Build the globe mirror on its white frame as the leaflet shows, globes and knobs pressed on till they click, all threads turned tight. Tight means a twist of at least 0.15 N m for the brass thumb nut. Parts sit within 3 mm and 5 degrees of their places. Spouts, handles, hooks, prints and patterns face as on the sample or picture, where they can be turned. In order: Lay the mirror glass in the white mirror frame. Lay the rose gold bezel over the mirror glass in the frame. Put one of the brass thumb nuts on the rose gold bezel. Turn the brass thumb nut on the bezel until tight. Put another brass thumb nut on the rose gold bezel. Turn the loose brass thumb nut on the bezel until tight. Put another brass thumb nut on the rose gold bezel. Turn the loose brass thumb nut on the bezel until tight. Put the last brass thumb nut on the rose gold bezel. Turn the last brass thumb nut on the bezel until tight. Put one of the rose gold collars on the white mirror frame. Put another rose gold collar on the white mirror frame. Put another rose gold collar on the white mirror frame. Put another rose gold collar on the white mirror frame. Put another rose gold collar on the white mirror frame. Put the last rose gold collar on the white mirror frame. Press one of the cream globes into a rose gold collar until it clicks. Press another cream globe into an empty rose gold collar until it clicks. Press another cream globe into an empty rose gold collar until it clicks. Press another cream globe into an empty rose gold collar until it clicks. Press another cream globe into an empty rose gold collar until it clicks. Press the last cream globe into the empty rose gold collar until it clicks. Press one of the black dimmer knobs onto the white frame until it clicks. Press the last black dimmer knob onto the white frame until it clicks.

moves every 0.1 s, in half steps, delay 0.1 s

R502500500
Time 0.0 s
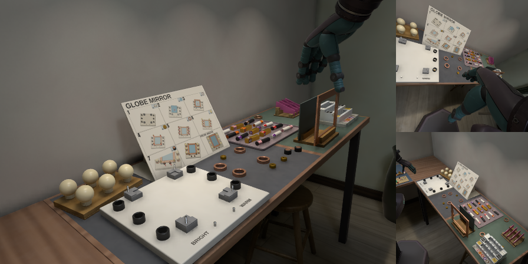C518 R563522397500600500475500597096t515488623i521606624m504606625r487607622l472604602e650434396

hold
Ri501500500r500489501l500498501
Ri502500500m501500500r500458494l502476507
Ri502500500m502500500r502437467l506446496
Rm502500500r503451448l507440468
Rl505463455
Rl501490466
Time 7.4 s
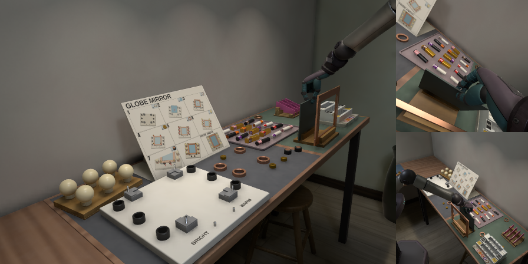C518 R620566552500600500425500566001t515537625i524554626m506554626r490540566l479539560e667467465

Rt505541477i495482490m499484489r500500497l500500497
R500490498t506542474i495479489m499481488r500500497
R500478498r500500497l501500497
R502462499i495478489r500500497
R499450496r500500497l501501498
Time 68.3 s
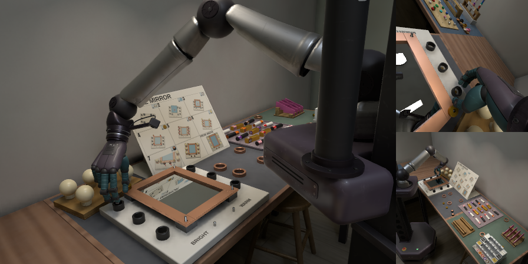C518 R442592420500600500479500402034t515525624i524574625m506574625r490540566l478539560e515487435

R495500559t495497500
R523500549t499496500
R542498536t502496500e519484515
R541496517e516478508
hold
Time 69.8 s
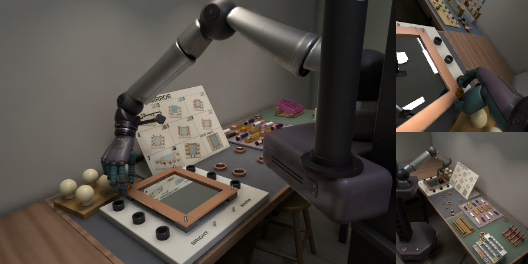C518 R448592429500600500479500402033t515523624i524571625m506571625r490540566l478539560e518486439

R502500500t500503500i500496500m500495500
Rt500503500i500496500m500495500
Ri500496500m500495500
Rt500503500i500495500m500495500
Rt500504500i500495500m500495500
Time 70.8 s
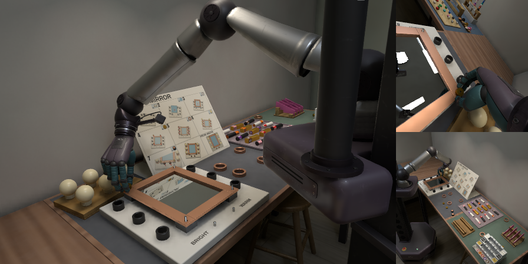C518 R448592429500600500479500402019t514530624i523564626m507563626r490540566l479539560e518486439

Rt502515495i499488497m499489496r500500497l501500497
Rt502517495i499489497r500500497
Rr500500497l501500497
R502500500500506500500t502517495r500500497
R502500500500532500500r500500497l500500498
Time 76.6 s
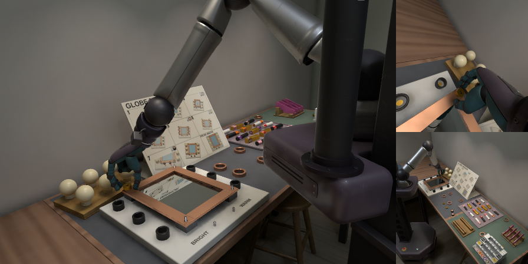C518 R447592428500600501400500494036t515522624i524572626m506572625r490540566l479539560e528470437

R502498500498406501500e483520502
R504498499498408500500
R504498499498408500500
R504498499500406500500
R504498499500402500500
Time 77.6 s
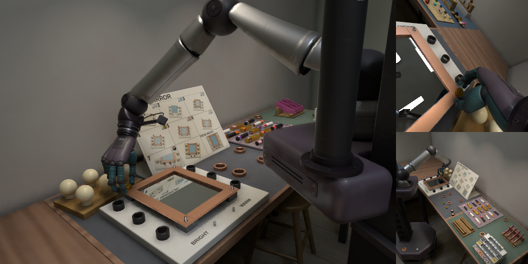C518 R447592429500600500477500403036t515522624i524572626m506572625r490540566l478539560e518486438

R502498499500496500500
R502498499
hold
Rt500505500i500494500m500495500
R502500499
Rt500505500i500494500m500495500
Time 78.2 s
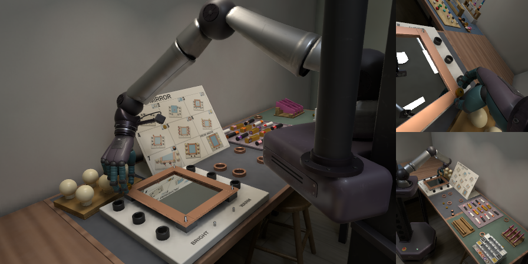C518 R448592429500600500478500402028t515525624i524568626m506568625r490540566l478539560e517486438

Rt500504500i500494500m500495500
Rt500504500i500494500m500495500
Rt500505500i500494500m500495500
Rt500505500i500499500m500495500
Rt499500500m500495500
R502500499500512500500t500505499i499495499m500498499
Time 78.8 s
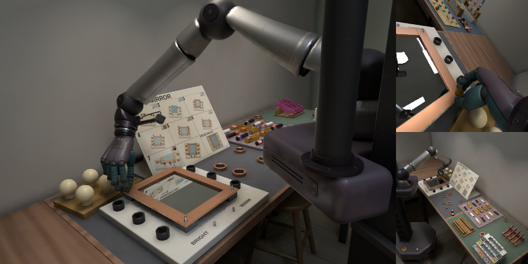C518 R448592428500600500478500402018t515529625i524562626m506561626r490540566l478539560e517486438

R502500499500534500500t501512496i499491497m500495497r500501498l501501498
R502500500500552500500t502519494i498489496m500493496r500500497
R502500500500564500500t502520493i498489496m500492496r500500497l501500497
R502500499500566500500r500500497l500500498
R502500499502566500500t504516495i498491497m499493497r500500497l500500498
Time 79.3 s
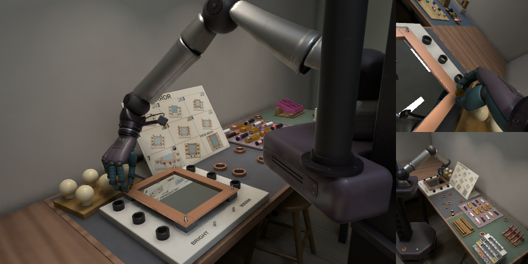C518 R448592428501600500452500412015t513530624i524560625m506561625r490540563l479539557e521480439

R502500499502562500500t505513497i498492498m499494498r500500497l500500498
R502498499502560500500t505515496r500500497l501501498e519468490
R502500499500560502500t505514497r500500497l501501498
R502500499500558502500t505516495i498491497m500494497l500501498
R504500499500548500500t505515496r499501498l500500498
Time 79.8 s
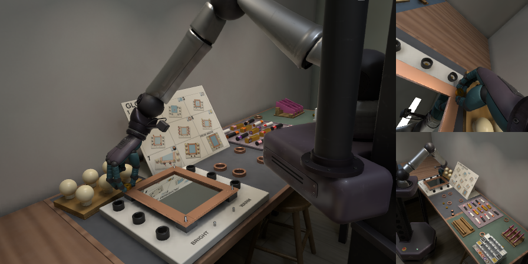C518 R447592428500600500419500442015t513530624i524560626m506560625r491540559l479541553e526473438

R504500499500530500500t506517495l500500498
Rt506519494i498490496m500493497r500501499l500501498
Ri498489496m500492497r500501499
Rr500501499
Rt507519494r500501499
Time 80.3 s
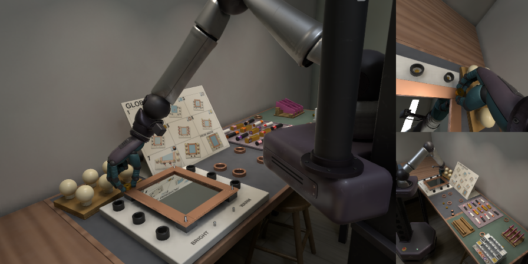C518 R448592429500600500410500457015t513531624i525560626m506561625r490542556l478542551e527472438

R502500499500504500500
R502500499500520500500
R502500499500540500500
R502500499500554500500
R502500499502560500500
R502500499502564500500
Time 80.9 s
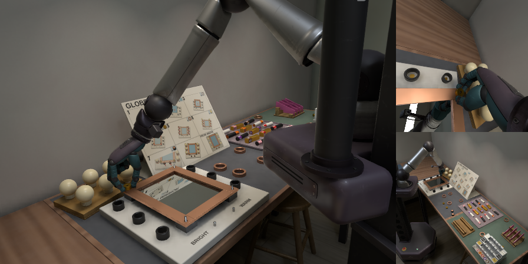C518 R448592429500600500402500481015t514531624i525560626m506560625r490542556l478542551e528470437

R502500499502568500500e507504514
R502500499500572500500t508519494r499501500
R502500499500572500500
R503500497500554500500
hold
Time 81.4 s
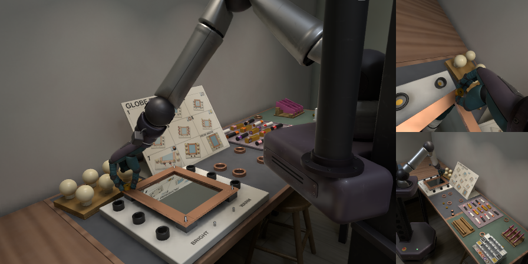C518 R448592429500600500403500525015t514530624i525560626m506560625r490543556l478542551e528471438

hold
R502500499t510520494i497489496
hold
hold
R502500499500518500500
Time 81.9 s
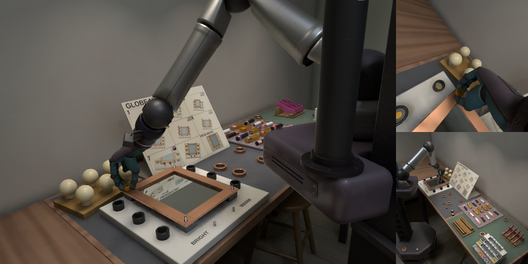C518 R448592429500600500406500533015t513531624i525560626m506561625r490543556l478542551e528471438

R502500499500534500500
R502500499500546500500
R502500499502548500500
R502500499502536500500t511519494m499491496
hold
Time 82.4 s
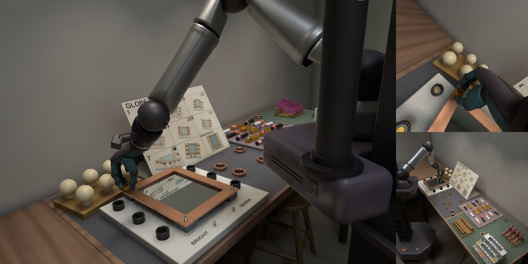C518 R448592429500600500417500556015t514531624i525560626m506561625r490543556l478542551e525471435

hold
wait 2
R500498498t506510497i498494498m500496498
Rt500499500i500499500m501500500
Rt500498500i500502500m500502500
R502496499500496500500t501496500i500504500m500504500
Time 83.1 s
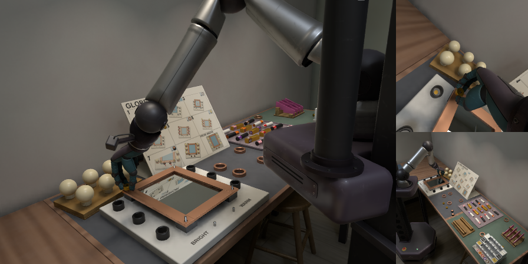C518 R448592429500600500419500559017t513529624i525561626m506561625r490543556l478542551e524471434

R502498499500468500500t501491500i501512500m499510500r500499502l500499501
R502498499500436500500t502491500i499511500m500510500r500499504l500498505
R502498500500412500500t501496500i499506500m501506500l500499504
R502496500500406502500r500499506l501498504
R502496499500430502500i499499500l501499504
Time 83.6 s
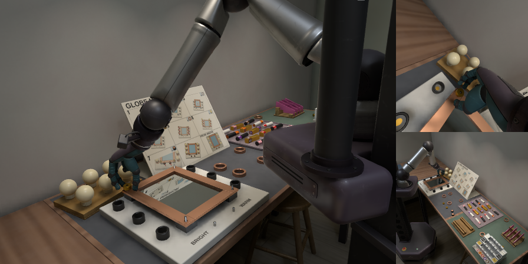C518 R447592429501600500404501528037t515521624i524572626m506572625r490542560l478540555e528470438

R504498499r500499504l501499504
Rr500500502
R502498499500496500500r500500502
hold
hold
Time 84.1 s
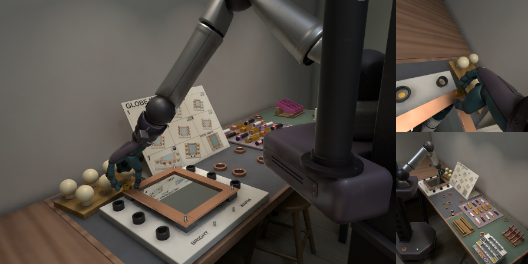C518 R448592428500600500400500504036t515521624i524572626m506572625r490541566l479539559e529470438

hold
R502500500t500505500i500493500m500495500
hold
Rt500505500i500493499m500495500
R502500499t500504500i500493499m500495500
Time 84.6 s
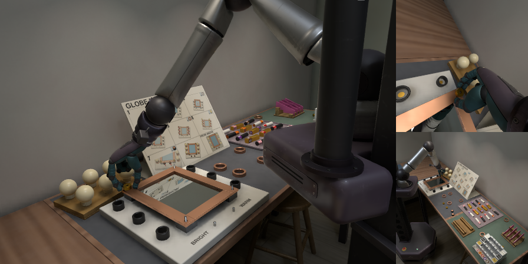C518 R448592429500600500400500504024t515526624i524564625m506566625r490541566l479539559e529470438

Rt500504500i500494500m500495500
Rt500504500i500498500m500495500
Rt500505500i500501500m500495500
Rt501500500m500495500
Rt501510497i499492498m500496498r500500499
Rt502521493i498487496m499491495r500500497l500501498
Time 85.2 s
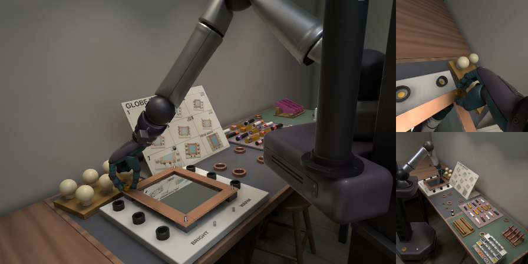C518 R447592429500600500400500504017t515529625i524562626m506561626r490541566l479539559e529470438

Rt503529489i497484495m499487493l501500497
R502500499500502500500i497486495r500500497l501501497
R502498499500512500500i497485494r500500497l501501497e502506509
R502498499500524500500
R502498499500534500500r500500497l500500498
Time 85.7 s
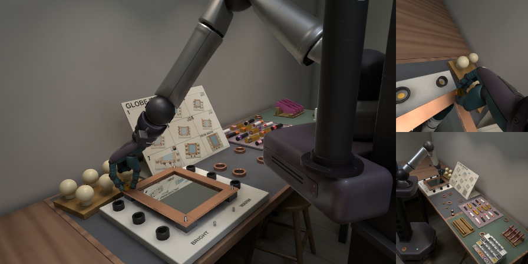C518 R448592428500600500401500512014t513531624i524560625m506560625r490541561l479540555e529471439

R502498499500538500500
R502498499500540500500i498486495r500501497l500500498
R504498499502540500500
R504498501502542500500t508527489r500501498l500501498
R502498499502542500500
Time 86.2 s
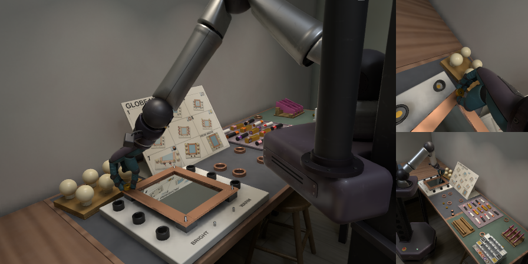C518 R448592428500600500408500540013t510532623i525559625m506561625r490542557l478541552e528472439

R502498500500540500500t510527489r500501498l500501499
R502498500500538500500
R502498500500528500500t512527490i496487495m500486494r500501499
hold
hold
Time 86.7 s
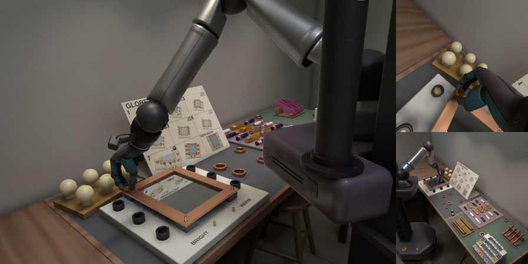C518 R447592428500600500418500557013t510532624i525558625m506561625r490543556l478541551e525472436

Rt513527489i496487495m499485493l500501500
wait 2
Rt507514496i498493498m500493497
R502496500t499500500i500499500m501500500l500499500
R502492499t499498500i500502500m500503500
R502488499t500497500i500504500m500505500
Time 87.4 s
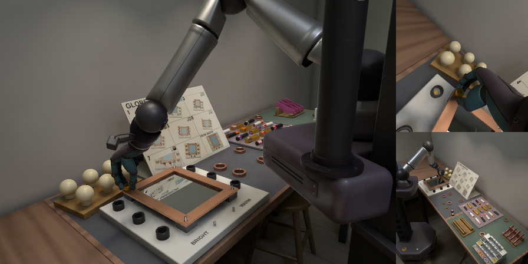C518 R447591429500600500418500558018t510529624i525561626m506563625r490543556l478541551e525472435

R505478497t502495500i500508500m500507500r500499502l501500501
R505474495t503495500i499507499m500505500r500497503l501498503
R505478495t503498500r500498506l501498505
Rt503500500i499501500r500499504l500499503
Rl500500502
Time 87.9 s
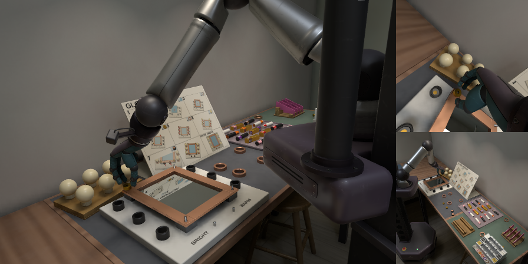C518 R448588428500600500418500558029t514525624i524569625m506569625r490540561l478539555e527469434

R502498499r500500502l500500502
hold
Rr500500502
R502498499500484500500t500504500i500495500m500495500r500500503l501500503
R504498499500452500500
R506498501500424500500t500504500i500495500m500495500
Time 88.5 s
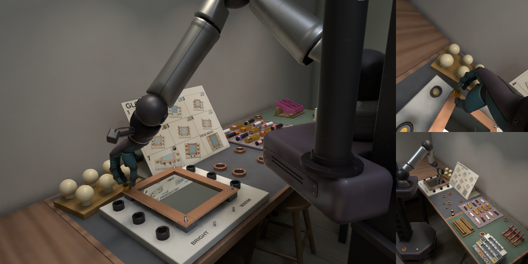C518 R448588428500600500414500550022t515528624i524565626m506565625r490540565l479539559e528469435

R506498501500408500500t500503500i500494500m500495500
R504500499500418502500t500503500i500495500m500495500
R502498499500448502500t500503500i500494500m500495500
R502498499500476502500t500503500i500494500m500495500
R502498499t500504500i500494500m500495500
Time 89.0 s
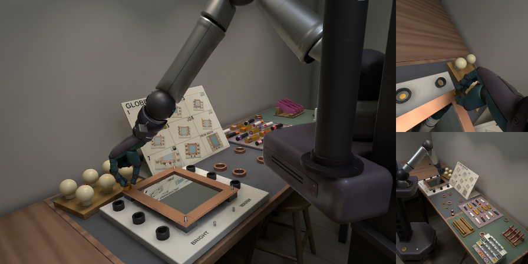C518 R448588428500600500400500505010t515532624i524556626m506557625r490540566l479539560e531467437

R502500499i500494500m500495500
R502504499t500504501m500495500
R502510499t500504500
R504518499t500505500
R504526499t500506500
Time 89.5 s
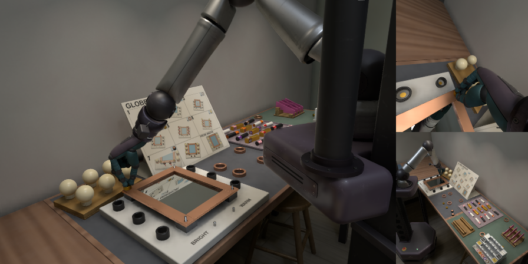C518 R448589428499600500400499504000t515539625i524549625m506550625r490540566l479539560e531468439

R506536500t500505500
R508540500500510498500t501505498i499497499m500498499
R508540500499528496500t501509496i499496498m500497498r500500498l500500498e499548543
R511538499499544496500t502511496i499496499r500500497e496548538
R513538499499554496500t503513496i499496499m500497499l500500497
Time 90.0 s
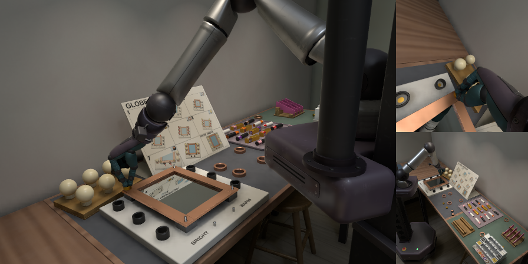C518 R447589428498600500402498519000t512537625i523546624m506548623r490540564l479539558e532472444

R515538498499556496500t504514495r500500497
R513538497499558496500t504515495i499496499m500497499l501500498
R511538497499558496500t505515495r500501497l501501498
R512538495499560496500t505516494i498496498m500496498l500501498
R512538495499560496500t506518494m499495498r499501498l500501498
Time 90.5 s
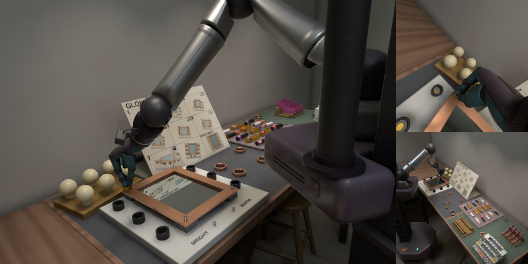C518 R447589428498600500418498557000t510538624i523544623m506548623r491541560l479540554e529475443

R512538495499558496500
R514536495499558496500t507519493i498496498m499494498r500501498l500501498
R512536493499558496500t508520492i499496498m500494497r500501498
R512536493497548495500t508521492i499496498m500493497
R512536493497530497500t508521492r500501498l500500499
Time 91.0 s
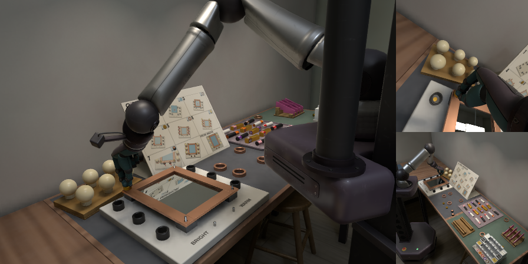C518 R447589428499600501444499583000t509539624i522542622m507549623r490542557l478541552e522477438

R510528492
R510516492
R508504492
R508492492l500501499
R508488494
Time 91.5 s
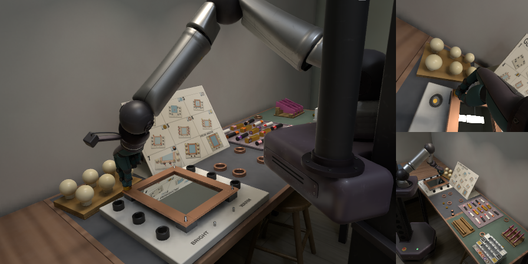C518 R448589428500600500447500585000t512541623i522543623m507550624r490543556l478542551e522477437

R505488495i498497498m498491496
Ri498497498
hold
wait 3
Rt505515494i500497499m500492497r499501499l500500499
Rt504506498i501502501m501497499r499501498l500501498
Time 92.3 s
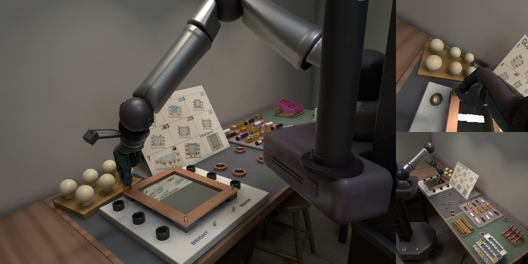C518 R448587427500600500447500585000t512542623i522545623m505550625r490543555l478542550e523476437

R504500501t504500499i502505501m501500500r500501499l501500500
Ri501504501r500499502l501499502
Rt503501499i501503501r500498504l501498504
R502498499r500498504
Rt502502500m500499500l501499502
Rr500500502l501499502
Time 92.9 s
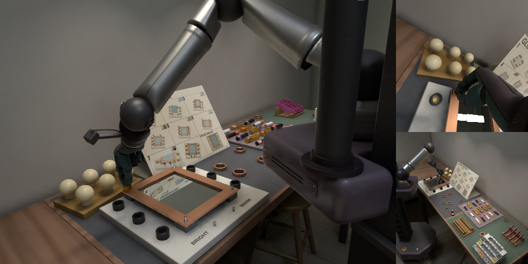C518 R448588428500600500447500585000t515540623i524550625m506551625r490541559l479540554e523476437

R514492503t501501500i500501500m500501500
R534480513500496500500t501493501i501508502m500508501r500500502l500500502
R563472527500490500500t501485501i501516501m500516500r500499505l500499504e552460522
R591476538500484500500t500484501i501514500m500517500l500499504e575450531
R612484547500478500500i499513499m500512500r500499503e589448533
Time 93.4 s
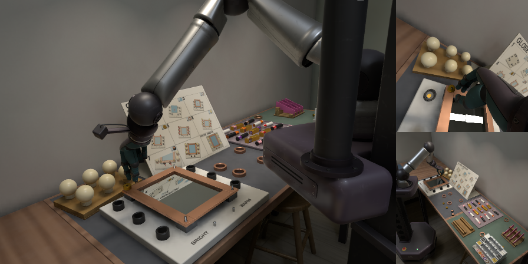C518 R459584432500600500442500582025t515526624i525564626m506567625r490540565l478539559e530470440

R623494550500476500500r500500502l500500502e593450532
R627498551500474500500r500500501e598454529
R629502552500474500500e600460530
R629506554500474500500e604468529
R629508554500474500500e608476530
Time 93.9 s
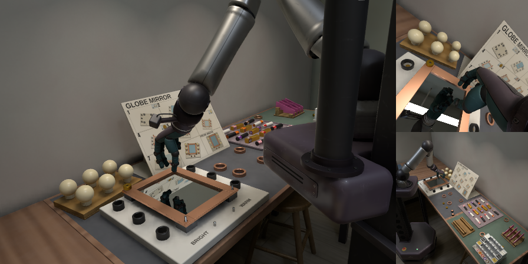C518 R482584442500600500430500571032t515523624i524570625m506571625r490540566l478539560e551461446

R629508552500474500500e614484531
R629508552500474500500e624490532
R627508551500474500500e634498532
R627510551500474500500e644508527
R627512551500474500500e652514520
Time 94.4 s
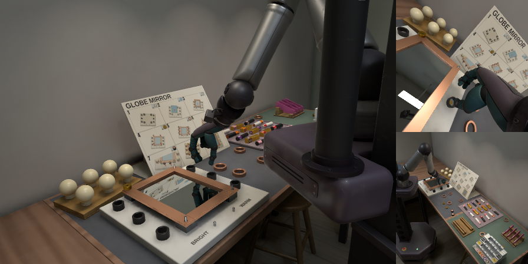C518 R508586454500600500418500557033t515523624i524570625m506571625r490540566l478539560e577459453

R627514553500474500500e659520510
R629514554500474500500e662526496
R629514554500474500500e663532484
R629516554500474500500e660538473
R627518553500474498500e653546465
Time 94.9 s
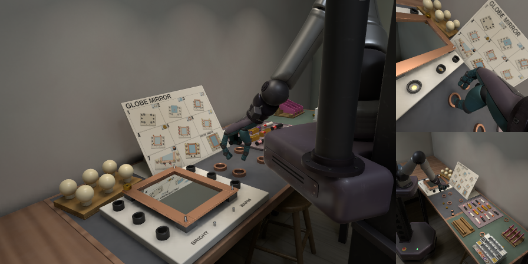C518 R537589466500600500408500538033t515523624i524570625m506571625r490540566l478539560e610464452

R627522553500474498500e643554458
R623526552500474500500e629558457
R614534548500476500500
R599544540500482500500
R566540525500488500500
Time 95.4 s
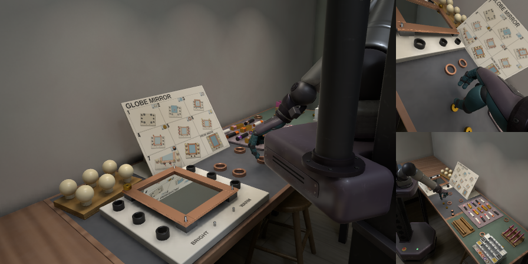C518 R558595475500600500403500524033t515523624i524570625m506571625r490540566l478539560e636476445

R536526513
hold
hold
hold
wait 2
R499500498
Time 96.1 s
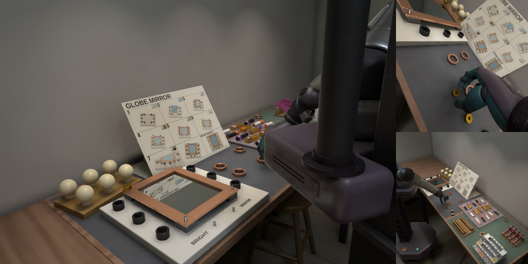C518 R562598477500600500402500521033t515523624i524570625m506571625r490540566l478539560e639480444

R497500497
hold
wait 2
R497512497
R493524496
R495530497
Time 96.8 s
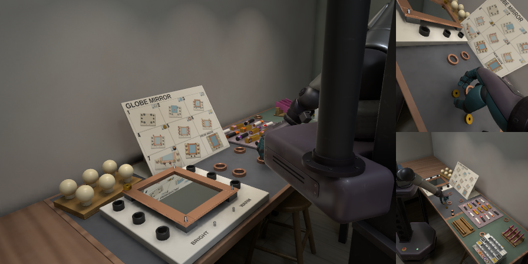C518 R562600477500600500402500521033t515523624i524570625m506571625r490540566l478539560e639482446

R497528497
hold
hold
hold
hold
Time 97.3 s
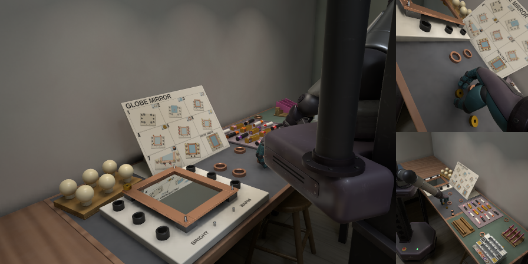C518 R561604477500600500402500521033t515523624i524570625m506571625r490540566l478539560e639485448

R500500498t500506500i500496500m500495500
R502500499
R505500497t500506500i500495500m500495500
Rt500505500i500495500m500495500
Ri500495500m500495500
Rt500505500i500495500m500494500
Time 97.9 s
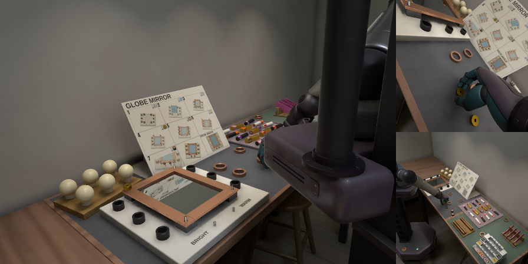C518 R562604477500600500402500521019t515530625i524564625m506564626r490540566l478539560e639485447

Rt500504499i499499500m500498499
Rt501512496i499496498m500495497r500500498l501500498
Rt501519493i499493497m500492496r500500497
R499494498t501521493i499491497m500490496r500500497l501501497
R492474490500494500500i498490497r500500497
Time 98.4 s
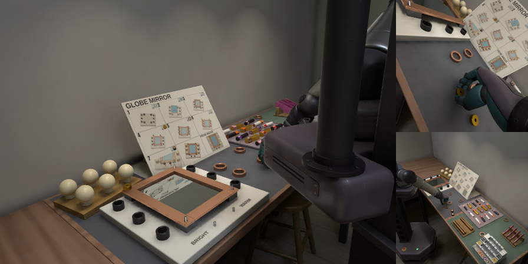C518 R562604477500600500402500521016t516532624i524563625m506563625r490540564l479539558e639485447

R484450481500486500500r500500497l501500497
R472440464500472500500m499489495r500500497l500500498
R460442448500462500500
R450454436500456500500r500501497l500500498
R444464428500454500500
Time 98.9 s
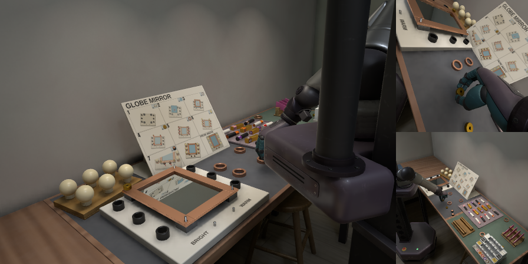C518 R557595471500600500400500505015t515532624i524562625m506562625r490540560l479540555e636477445

R441472425500452500500m500490496r500501497l500501498
R439478423500452500500
R439480423500452500500
R439482423500452500500r499501499l500501499
R439484423500452500500
